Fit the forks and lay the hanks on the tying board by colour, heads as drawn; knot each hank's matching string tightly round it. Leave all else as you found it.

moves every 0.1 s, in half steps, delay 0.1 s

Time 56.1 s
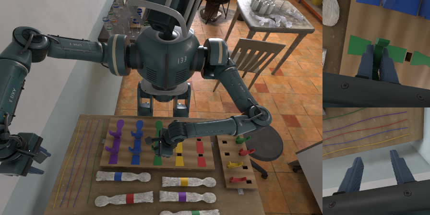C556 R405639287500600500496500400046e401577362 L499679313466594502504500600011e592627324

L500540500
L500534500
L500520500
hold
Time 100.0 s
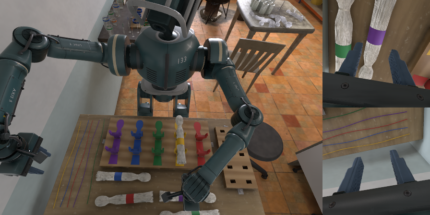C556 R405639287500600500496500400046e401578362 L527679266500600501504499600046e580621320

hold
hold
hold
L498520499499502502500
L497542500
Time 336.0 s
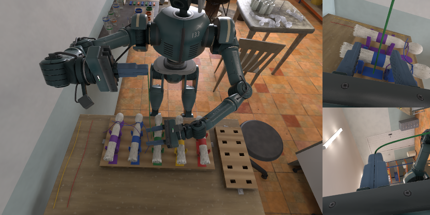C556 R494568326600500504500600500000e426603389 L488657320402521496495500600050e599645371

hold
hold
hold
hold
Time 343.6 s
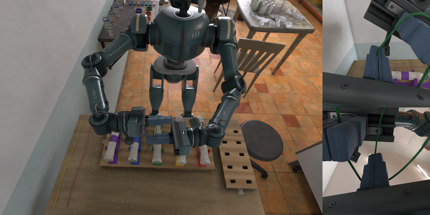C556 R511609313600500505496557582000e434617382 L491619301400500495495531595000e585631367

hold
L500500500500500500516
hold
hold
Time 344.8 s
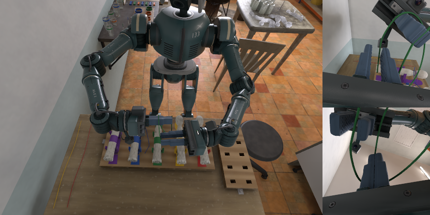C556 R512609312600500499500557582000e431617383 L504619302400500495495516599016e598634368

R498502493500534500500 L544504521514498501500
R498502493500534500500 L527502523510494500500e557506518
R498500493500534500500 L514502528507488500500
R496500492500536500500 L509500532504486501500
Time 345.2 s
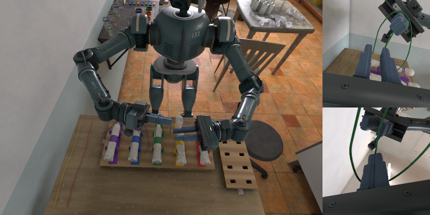C556 R511609311597500475520557579000e422617390 L514620306400500492492505600016e610636371

R496500492500536500500 L506500535503486500500
R496500492500536500500 L506498538502486501500
R496500492500536500500 L505500539503488502500
R496498495500532500500 L503500535504488501500
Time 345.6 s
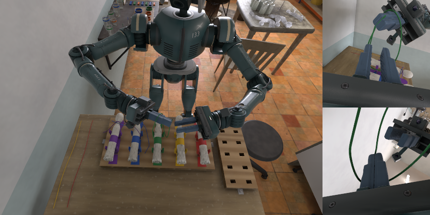C556 R510610309587500451540557571000e417615396 L515620314402500482482502598016e621637375

R495500496500520500500 L501500521
hold
hold
hold
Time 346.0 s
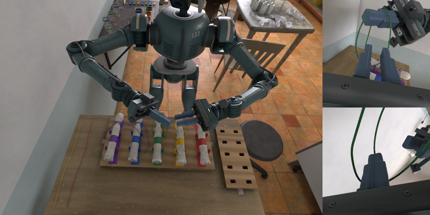C556 R510609309578500438551557564000e415612398 L516620319403500476476500597016e627635378

hold
hold
hold
hold
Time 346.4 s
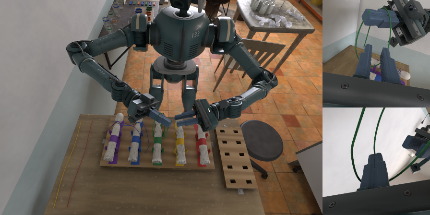C556 R510609309579500438551557564000e416612398 L516620318403500477477500597016e627635378

hold
hold
hold
hold
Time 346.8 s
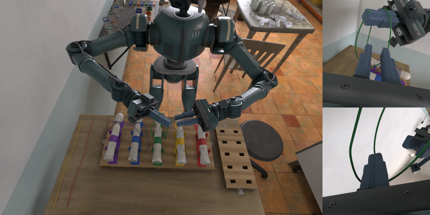C556 R510609309579500438551557564000e416612398 L516620318403500477477500597016e627635378

hold
hold
hold
hold
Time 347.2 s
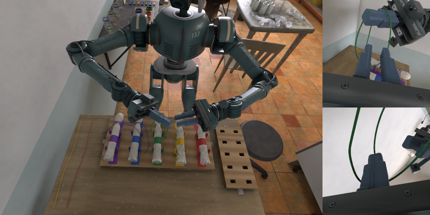C556 R510609309579500438551557564000e416612398 L516620318403500477477500597016e627635378

hold
hold
hold
hold
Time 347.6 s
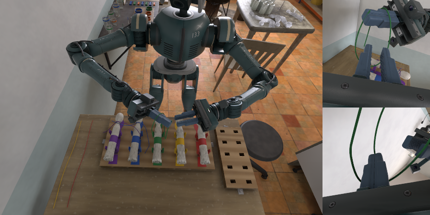C556 R510609309579500438551557564000e416612398 L516620318403500477477500597016e627635378

hold
hold
hold
hold
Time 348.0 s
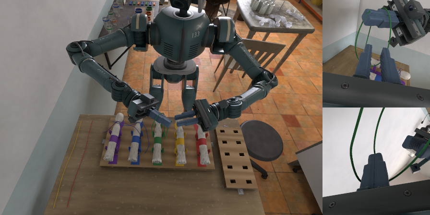C556 R510609309579500438551557564000e416612398 L516620318403500477477500597016e627635378

hold
hold
L494502495
L462506474
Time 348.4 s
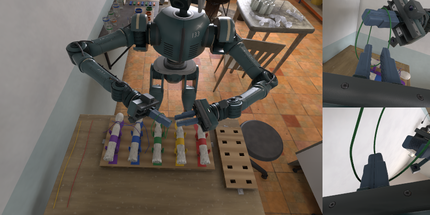C556 R510609309579500438551557564000e416612398 L516620318403500477477500597016e627635378

R500500500 L433510456
L435510463
L455504480
L453500486
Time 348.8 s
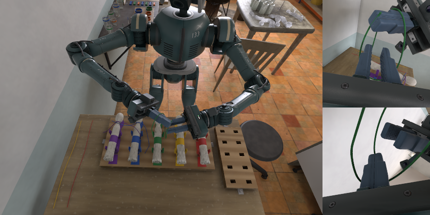C556 R510610308579500438551557564000e416612398 L505621312403500477477500597016e615636372

L435500483
L437502484
L457500487
L480498493
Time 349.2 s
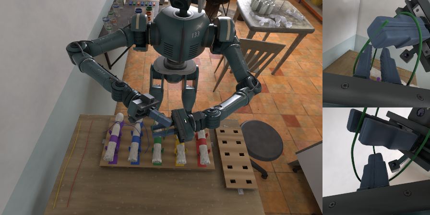C556 R510610309579500438551557564000e416612398 L493622309403500477477500597016e604636369

hold
hold
hold
hold
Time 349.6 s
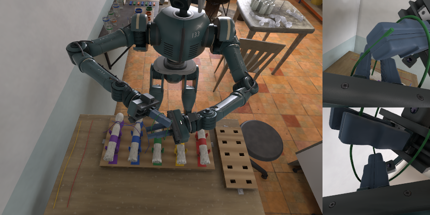C556 R510609309579500438551557564000e416612398 L491621308403500477477500597016e601635368

hold
hold
hold
hold
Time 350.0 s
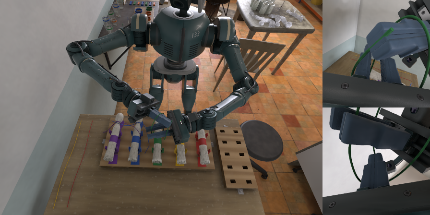C556 R510609309579500438551557564000e416612398 L491621308403500477477500597016e601635368

hold
hold
hold
hold
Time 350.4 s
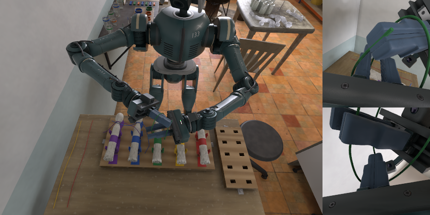C556 R510609309579500438551557564000e416612398 L491621308403500477477500597016e601635368

hold
hold
hold
hold
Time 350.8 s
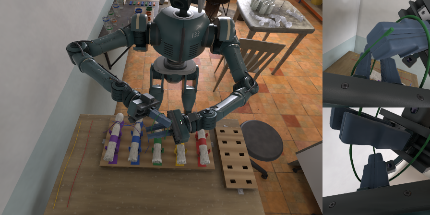C556 R510609309579500438551557564000e416612398 L491621308403500477477500597016e601635368

hold
L500500500500500500484
hold
hold
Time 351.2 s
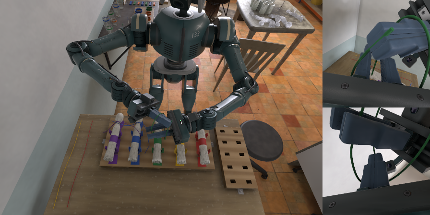C556 R510609309579500438551557564000e416612398 L491621308403500477477500597012e601635368

hold
hold
hold
L502500501
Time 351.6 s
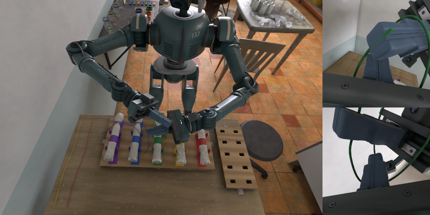C556 R510609309579500438551557564000e416612398 L491621308403500477477500597000e601635368

R500500500498498506500 L520498513
R500500500496496515500 L545496527
R503498500495492524500 L563494533
R502498501494488528500 L566494533
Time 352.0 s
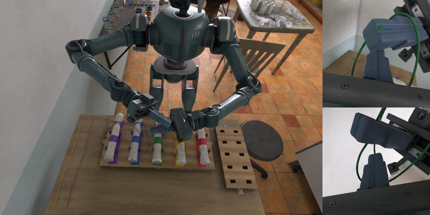C556 R510610309579503439547561564000e416609398 L495621310403500476476500597000e607635370

R497500500494484531500 L563496530
R496504502493484532500 L558496526498500499500
R497506508493482532500 L549496525497502498500e553488523
R493510515491482531500 L539500525492504494500e539488518
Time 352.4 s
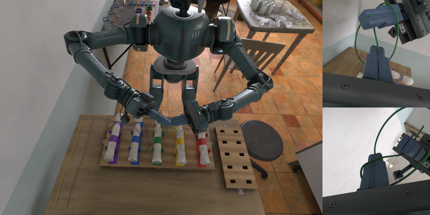C556 R510610309583518447525572565000e418599397 L509620317403500476476500597000e621635375

R493514520490480530500 L526504522487508487500e526490512
R491516521487478530500 L520506520483512482500
R492518524485476529500e505482504 L515506519482514481500
R489520527487476527500e501486506 L513510520482514481500
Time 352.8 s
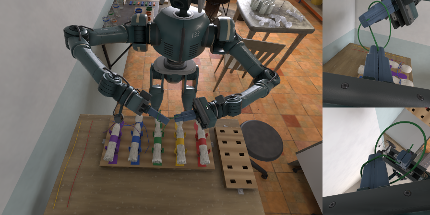C556 R508612313584534458498580560000e420595398 L516620322402506481482510598000e628632378

R489520532487476527500 L511510521480512480500
R489524532488476529500 L512510524480512480500
R487526533488476529500 L511512528480514480500
R489526534487476527500 L511514528480514480500
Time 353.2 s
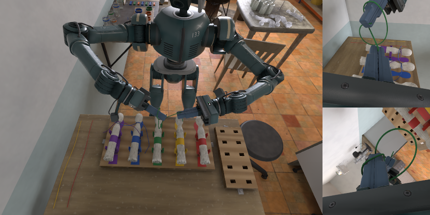C556 R506617319582548469471582550000e420592399 L518623327402518488493526596000e630628378

R491526536485476526500 L509518532481512483500
R491526536485476526500 L509518534482512484500
R492526534483474522500 L508518536484512485500
R495526534482472517500 L506518532484512488500
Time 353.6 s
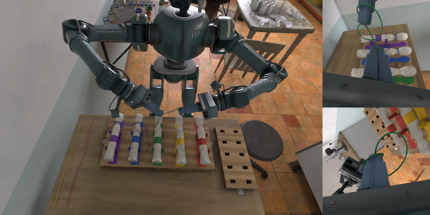C556 R504622326576561477448578533000e419590401 L520626333405530494507540591000e632626380

R495524534481470515500 L505520534484512491500
R496524532481470515500 L505518536486510492500
R496524532482468514500 L506520538484510491500
R496526535482468514500 L505522539484512491500
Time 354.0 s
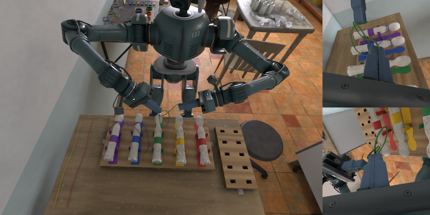C556 R503628334572567483433574510000e417592402 L521630341407537497517550585000e635625381

R495528536481470515500 L502524540486512489500
R495528536481470515500 L503524542486512489500
R495528536481470515500 L506524542484512491500
R495530534481470515500e496496509 L505524539484512491500
